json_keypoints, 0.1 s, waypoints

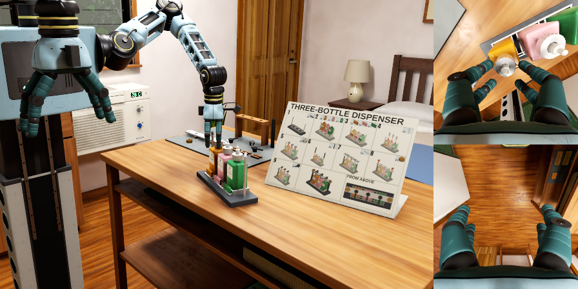R 555 -125 383, 0 0 -100, 0 100 0, 112, tips 19 -66 131, 19 66 131, -19 66 131, -19 -66 131. L 239 481 145, 0 0 -100, 74 -68 0, 39, tips 18 28 131, 19 -28 131, -19 -25 130, -19 24 130. Base. Camera 1196 -376 548, -70 64 -31, 67 74 1
{"right": {"points": [555.2, -125.0, 502.5, 555.0, -191.0, 382.6, 555.2, -59.3, 382.5], "thumb": [18.6, -65.9, 131.1], "index": [18.6, 65.7, 131.2], "middle": [-18.6, 65.7, 131.2], "ring": [-18.6, -65.7, 131.2]}, "left": {"points": [238.4, 480.7, 265.0, 260.4, 460.8, 145.0, 216.7, 501.0, 145.0], "thumb": [18.5, 27.8, 131.1], "index": [18.6, -27.8, 131.2], "middle": [-18.6, -24.7, 130.3], "ring": [-18.6, 24.5, 130.0]}, "base": [0.0, 0.0, 0.000]}

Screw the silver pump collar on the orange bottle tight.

{"right": {"points": [555.0, -125.3, 502.6, 555.0, -191.2, 382.6, 555.2, -59.5, 382.5]}, "left": {"points": [249.8, 475.5, 279.3, 279.1, 472.9, 159.3, 220.2, 478.3, 159.4], "thumb": [18.5, 27.5, 131.2], "index": [18.6, -27.6, 131.2], "middle": [-18.6, -26.1, 130.6], "ring": [-18.6, 26.1, 130.7]}, "base": [0.9, -0.5, 0.000]}
